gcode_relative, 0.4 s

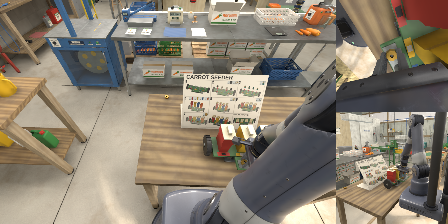R 283 -164 86, 6 0 -100, 99 -9 6, 25. Base. Camera 17 156 716, 65 2 -76, 4 -100 0

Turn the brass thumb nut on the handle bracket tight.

G91 G1 X-0.3 Y-0.5 Z-0.1 A-2.3 B0.3 C34.8 S39.8
